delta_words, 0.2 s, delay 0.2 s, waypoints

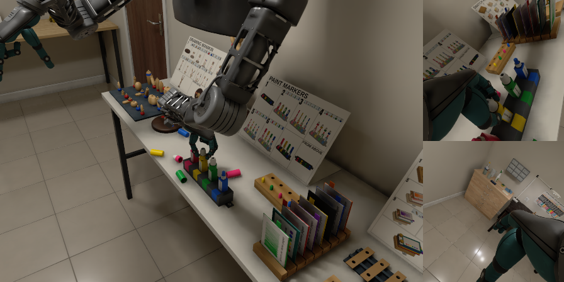R -443 283 742, 0 100 0, -74 0 -67, 96, tips 15 -12 123, 23 106 124, 6 106 125, -10 40 66. L -25 675 952, 0 100 0, -100 0 8, 22, tips 14 -28 124, 25 -64 125, 7 -66 126, -10 -43 55. Base. Camera 1585, 1 54 84, 100 -1 0

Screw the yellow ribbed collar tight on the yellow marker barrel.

R right 0t500500500i499500500m499500500r500499501 L right 1 up 2 near 1 ccw 34 open 12t501505500i499492500m500493500r500502507 B500500500
